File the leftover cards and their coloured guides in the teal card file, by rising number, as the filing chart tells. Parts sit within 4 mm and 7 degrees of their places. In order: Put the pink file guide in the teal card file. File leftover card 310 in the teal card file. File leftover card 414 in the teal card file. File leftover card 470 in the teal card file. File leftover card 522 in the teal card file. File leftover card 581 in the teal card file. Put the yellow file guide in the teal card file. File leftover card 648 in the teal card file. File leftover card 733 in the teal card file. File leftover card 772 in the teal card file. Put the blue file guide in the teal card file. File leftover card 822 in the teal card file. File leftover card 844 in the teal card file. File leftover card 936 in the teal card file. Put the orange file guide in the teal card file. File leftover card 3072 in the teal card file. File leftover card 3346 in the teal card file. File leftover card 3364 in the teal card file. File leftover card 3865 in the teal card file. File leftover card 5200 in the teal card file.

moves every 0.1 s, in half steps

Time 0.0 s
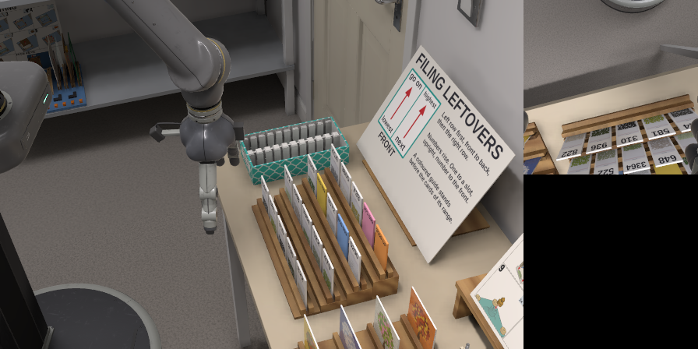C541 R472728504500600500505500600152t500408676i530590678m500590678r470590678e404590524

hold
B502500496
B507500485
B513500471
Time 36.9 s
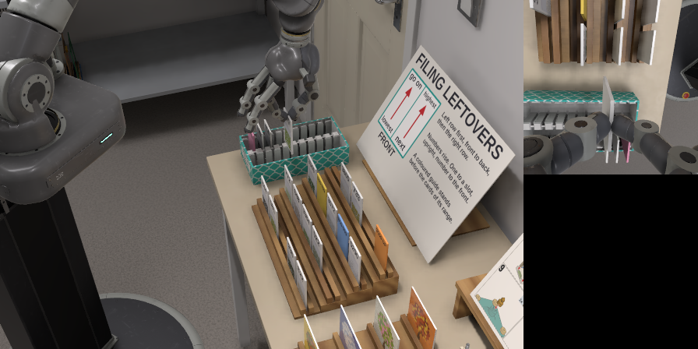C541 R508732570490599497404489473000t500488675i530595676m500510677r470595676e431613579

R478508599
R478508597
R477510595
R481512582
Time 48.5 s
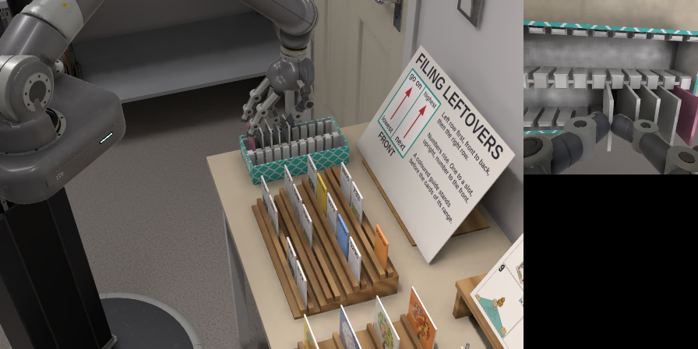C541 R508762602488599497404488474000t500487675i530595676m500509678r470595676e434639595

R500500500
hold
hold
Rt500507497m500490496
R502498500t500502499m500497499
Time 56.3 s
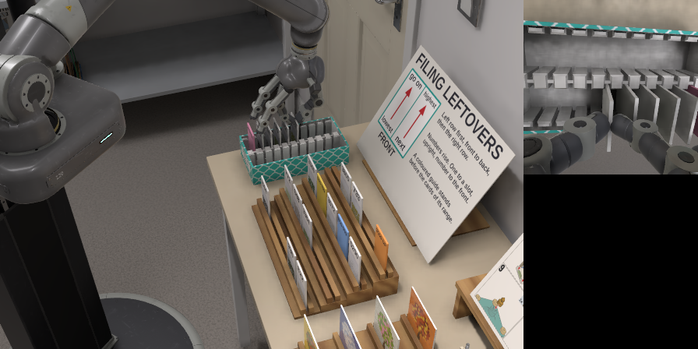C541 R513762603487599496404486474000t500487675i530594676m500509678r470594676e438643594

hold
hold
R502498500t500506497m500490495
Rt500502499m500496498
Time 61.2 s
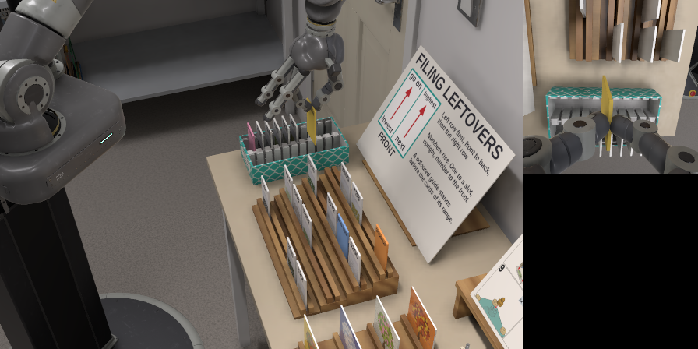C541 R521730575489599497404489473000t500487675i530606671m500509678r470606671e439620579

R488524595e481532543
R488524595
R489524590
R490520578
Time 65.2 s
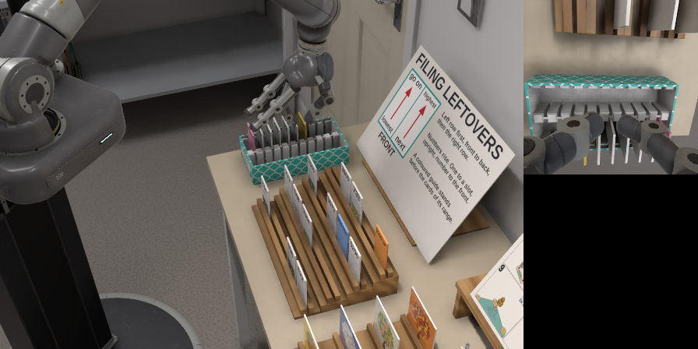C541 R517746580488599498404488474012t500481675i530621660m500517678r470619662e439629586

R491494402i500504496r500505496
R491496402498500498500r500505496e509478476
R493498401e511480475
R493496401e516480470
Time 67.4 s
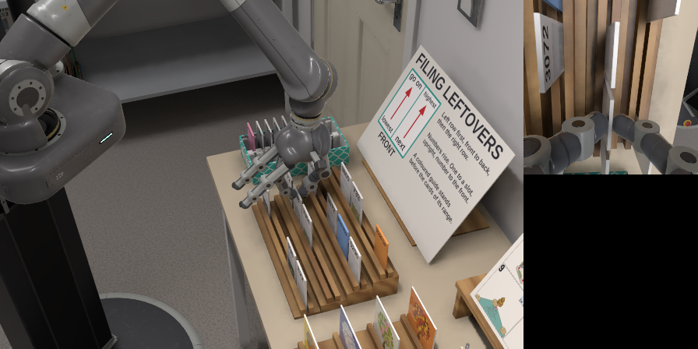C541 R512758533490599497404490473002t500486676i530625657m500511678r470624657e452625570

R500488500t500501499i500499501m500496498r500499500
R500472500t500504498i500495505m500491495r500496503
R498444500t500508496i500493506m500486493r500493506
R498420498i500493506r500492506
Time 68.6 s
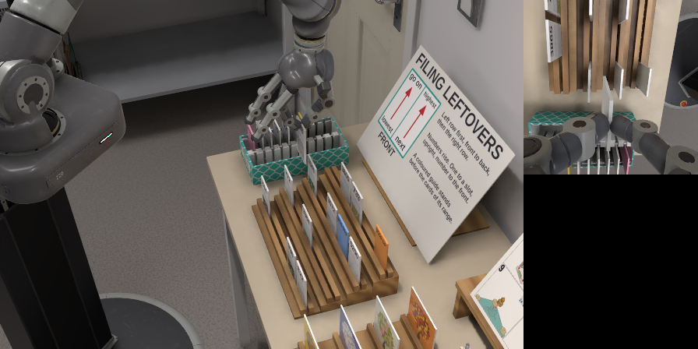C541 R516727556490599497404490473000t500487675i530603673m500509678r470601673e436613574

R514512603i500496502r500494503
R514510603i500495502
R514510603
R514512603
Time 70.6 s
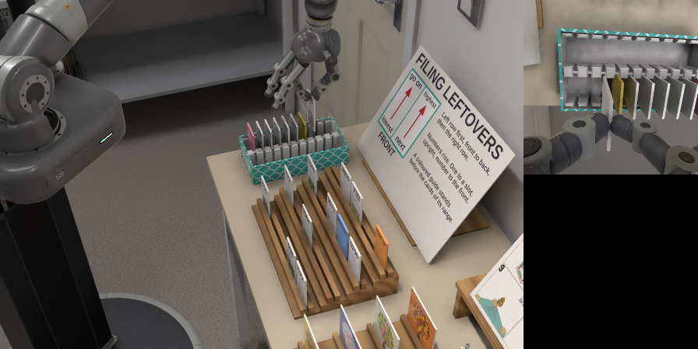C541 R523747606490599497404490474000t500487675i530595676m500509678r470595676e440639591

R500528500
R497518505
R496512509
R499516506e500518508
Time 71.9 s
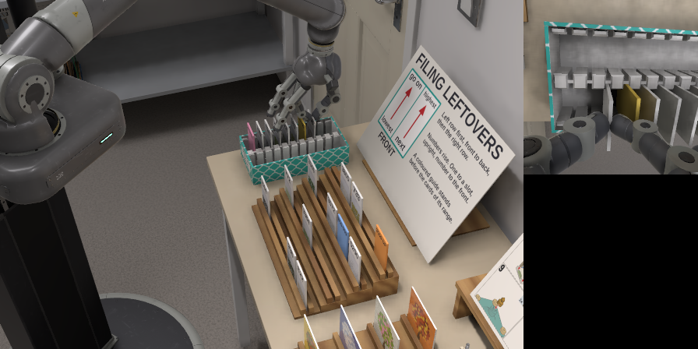C541 R523762606488599496404488474000t500487675i530595676m500509678r470595676e444650592

R502498500t500502499m500497499
R502496502t500499500m500501500
R502490500498500500500t500498500m500502500
R502474498t500497500m500503500
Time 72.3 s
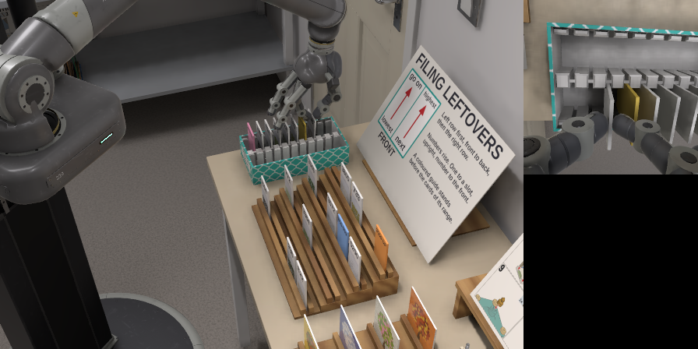C541 R524761606488599496404488474003t500485675i530595676m500512678r470595676e444650592

R501458494t500496500m500503499
R505442474t500498500i500505497m500504500r500505497
R512434452t500498500i500516491m500504500r500517491
R519442428i500517491r500520489
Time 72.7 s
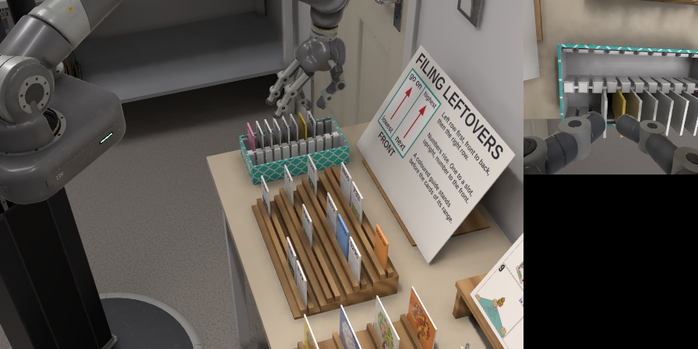C541 R526748599489599496404488473010t500482675i530605671m500516678r470606671e443642590

R522458411i500516490r500518488
R523472407t500499500i500514489r500511491
R523478405500500500500i500511491r500505496
R524484401i500508493r500506495
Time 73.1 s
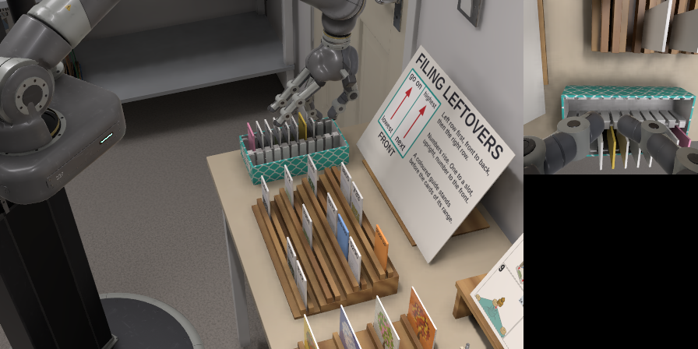C541 R531742578489599496404488474012t500481675i530621659m500516678r470617664e447634582

R524488401500500500500r500504496
R524490401r500505496
R524490401500500500500i500501499
R526490400502500498500r500504497
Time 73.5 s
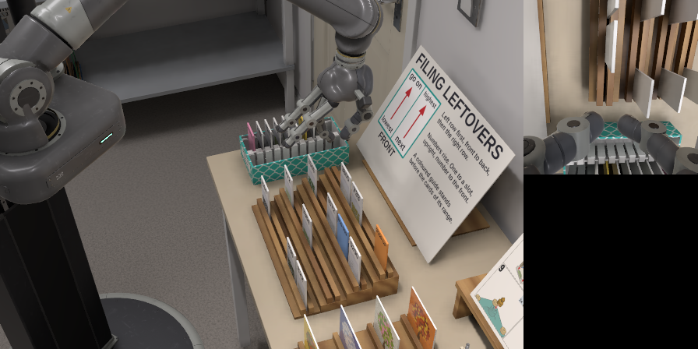C541 R536740556489599497404489473012t500481675i530624657m500516678r470620661e453631573

R526492400i500501500r500505496
R524492401r500504496
R522496403
R522506411r500503497
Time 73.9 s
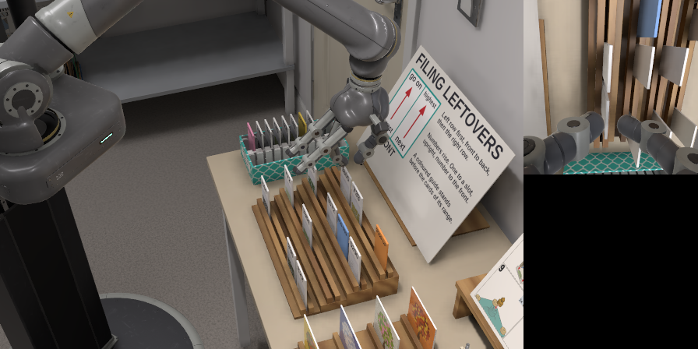C541 R541739534490599497404489473012t500481675i530625657m500516678r470621660e460630562

R518520424r500503497
R512538452
R506548480
R501540496
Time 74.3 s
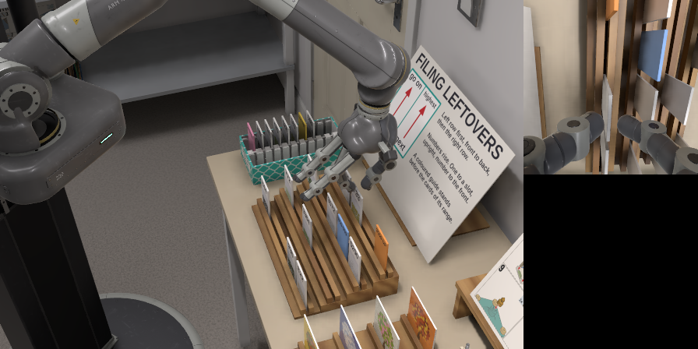C541 R543747525489599497404489473012t500481675i530625657m500517678r470620661e466635556

R498526500r500503497
R498512500
hold
Rr500503497
hold
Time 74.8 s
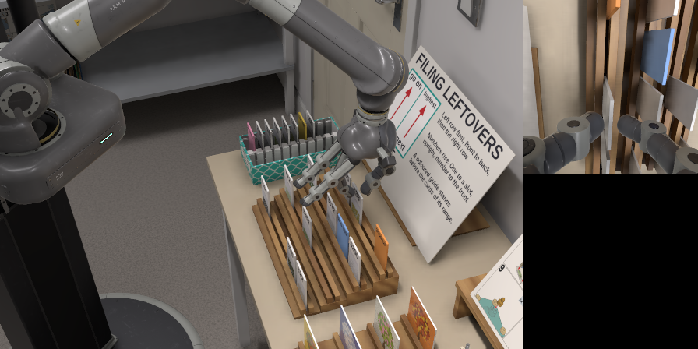C541 R543750525490599497404489473012t500481675i530625657m500517678r470618662e467637557

Rt500503500m500496500r500506495
R500502500t500504500m500495500
R498504502
Rt500504500m500495500
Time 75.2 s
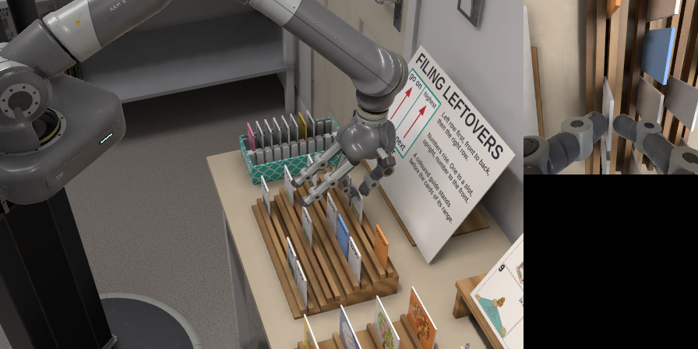C541 R543750525490599497404489473004t500485675i530625657m500512678r470624658e467637557

Rt500504500m500495500
Rm500495500
R500496498t500501499m500497498
R500486500t500504498i500497503m500492496r500497502
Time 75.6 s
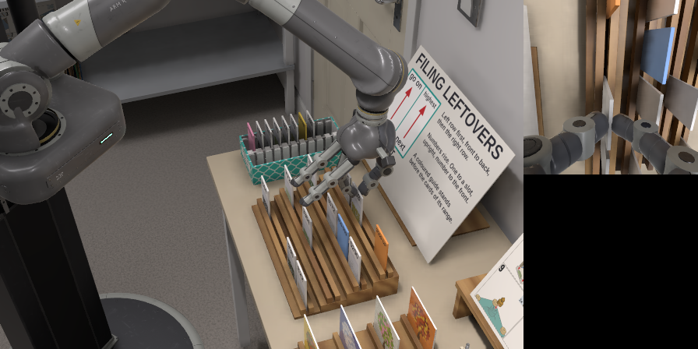C541 R543749525490599497404489473001t500486676i530625657m500510678r470624657e467637557

R500470500t500508496i500493506m500487493r500493506
R500442500i500491508m500487494r500490508
R500418498t500509497i500492506m500487494r500492506e480462500
R500406498t500508497i500492506r500495504e477458499
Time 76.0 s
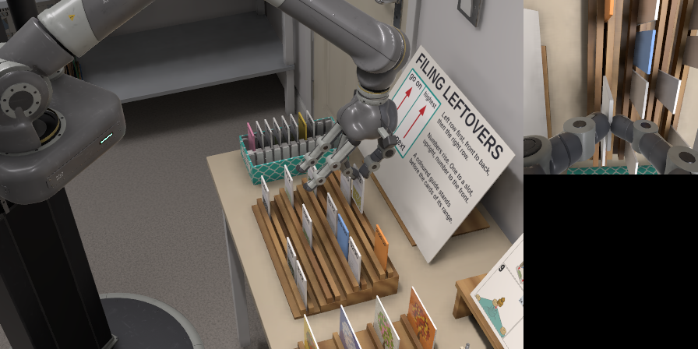C541 R543735525490599497404490473000t500487675i530613666m500509677r470610669e464631557

R497406505i500493505r500498501e477458497
R494420528
R489442555r500499500
R485468583i500501499r500495503
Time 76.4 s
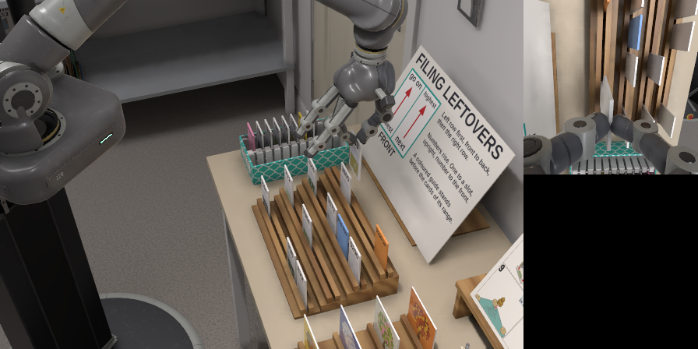C541 R542719533491600497404490473000t500487675i530606672m500509677r470608670e458623559

R482490598r500493504
R482504604
R482508604
R479512603r500496502
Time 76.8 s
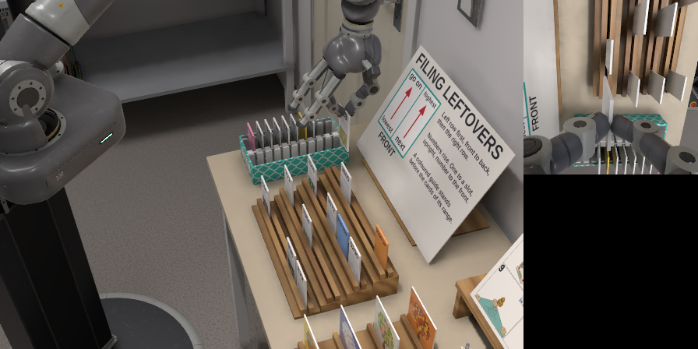C541 R538720557490599497404489473000t500487675i530603674m500509677r470602673e451623568

R479514603
R479514603
R481512602r500497501
R481514602
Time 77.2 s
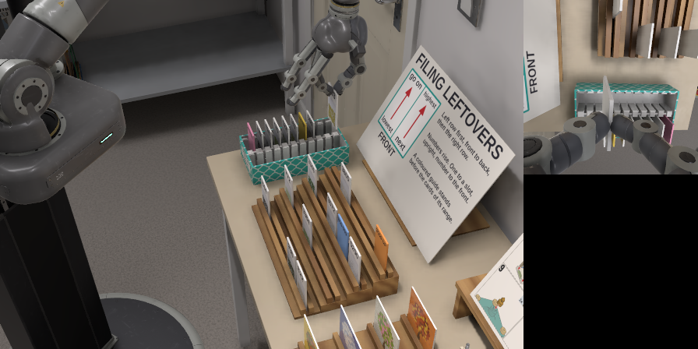C541 R533723580490599497404489473000t500487675i530603674m500509677r470597675e446626577

R479518603
R481524600r500497501
R481534594
R486542577
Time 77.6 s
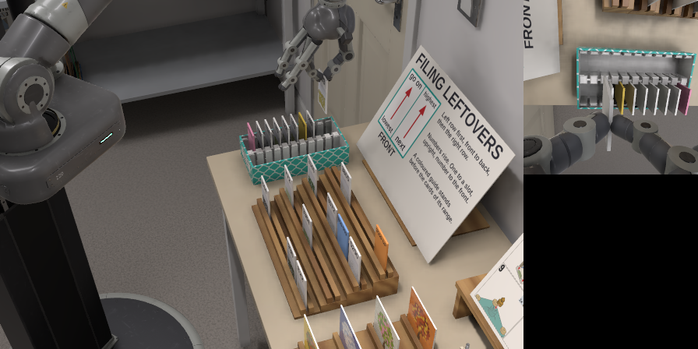C541 R529730602489599497404489473000t500487675i530603674m500509677r470595676e443633585

R489546554
R495540526
R498526509
R500512502
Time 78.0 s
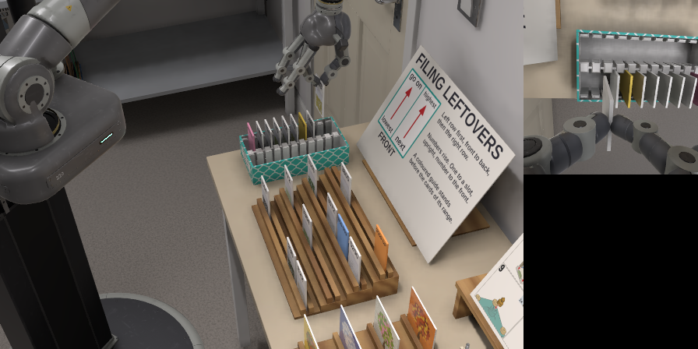C541 R528737607489599497404489473000t500487675i530603674m500509677r470594676e444639588

hold
hold
hold
R498514500500500498500
R498530500
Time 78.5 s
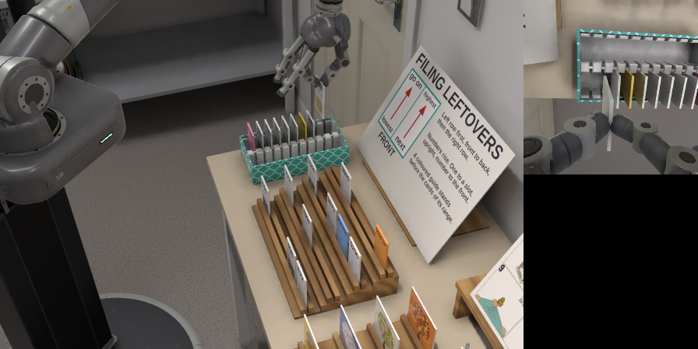C541 R528739607490599497404490473000t500487675i530603674m500509677r470594676e443640588

R500544498500500498500
R501548496
R500540498
R500528500
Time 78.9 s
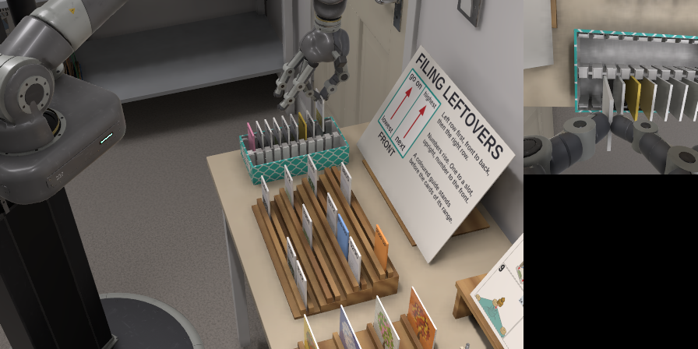C541 R528749607491600497404490473000t500487675i530603674m500509677r470594676e445644589

R499516504
R497512507
R499518504e498518509
R500526500e502522508
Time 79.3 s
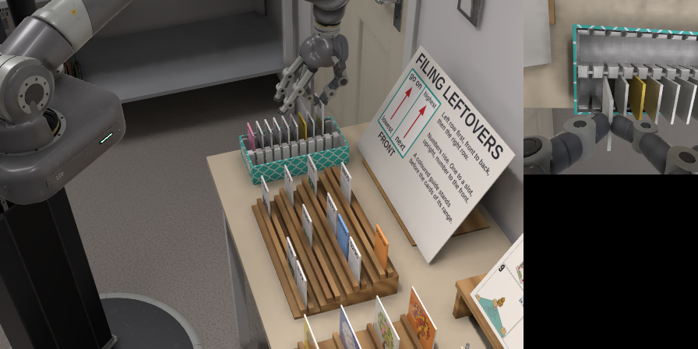C541 R528752608491600497404490473000t500487675i530603674m500509677r470594676e445647591

R502536500500500502500
R503542497499500504500
R503538497
R502526500
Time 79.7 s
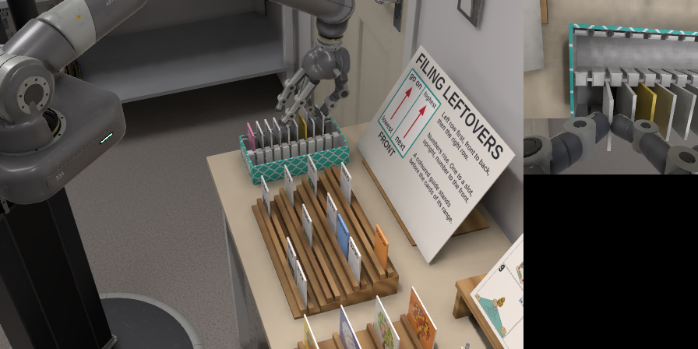C541 R529761608489599496404488474000t500487675i530603674m500509677r470594676e448654590

R500512500
hold
hold
Rt500506497i500504498m500491496
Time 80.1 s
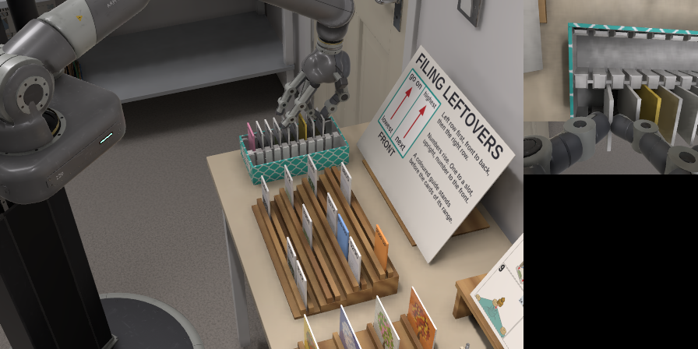C541 R529763608489599496404488474000t500487675i530603674m500509677r470594676e448655590

R502498500t500502499i500502499m500497499
R502496502t500499500i500499500m500501500
R502490500t500498500i500498501m500502500
R502474500t500496500m500502499
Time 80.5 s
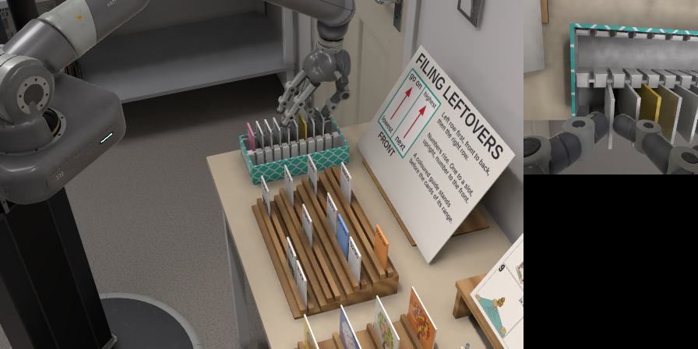C541 R529761608489599496404488474003t500486675i530602674m500512678r470594676e448655590

R499458494t500496500i500497502m500502499
R490446473i500507496m500504500r500510495
R481438449i500513491r500519489
R474446428t500498501i500518487m500503501r500520488
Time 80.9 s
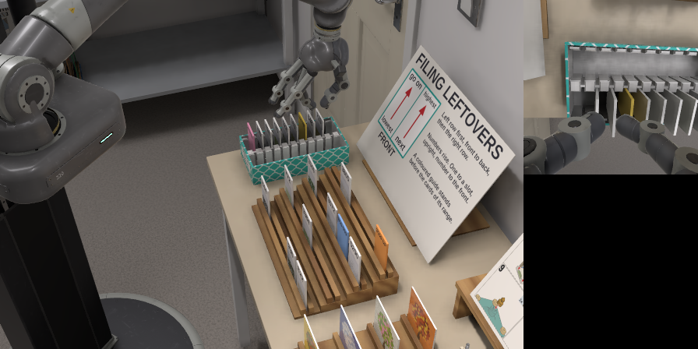C541 R527749600490599497404489473010t500482675i530609669m500515678r470607670e444644589

R469460415i500512491r500519488
R468474409i500507494r500513491
R467480405i500505495r500508494
R467486405500500500500i500506494r500504497
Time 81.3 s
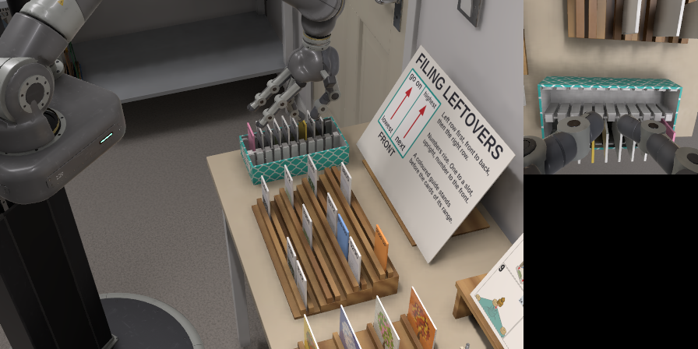C541 R519743580490599497404489473012t500481676i530620661m500516678r470624658e439629586

R465490403i500506495
R465498403
R467506405r500502498
R468524411
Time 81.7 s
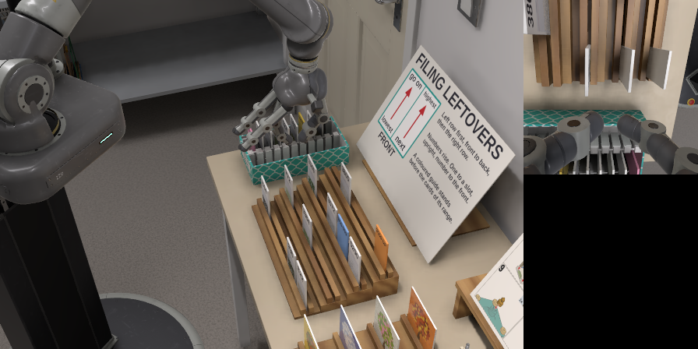C541 R512744559490599498404490473012t500481676i530625657m500516678r470623659e438620580

R473540422
R483552448500500500500e522518495
R491556475
R496544491
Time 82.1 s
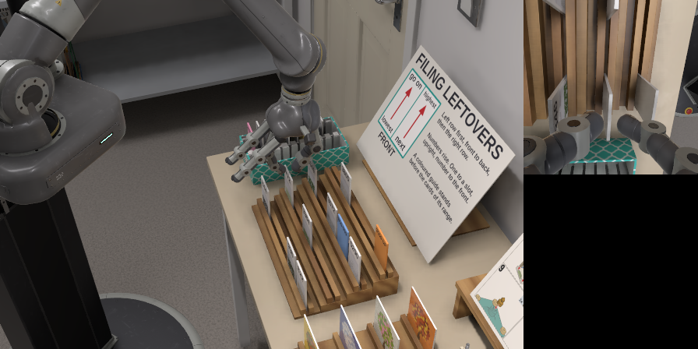C541 R508755549490599498404490473012t500481676i530625657m500516678r470623659e443623578

R500526498
R498512500
hold
R500500500
hold
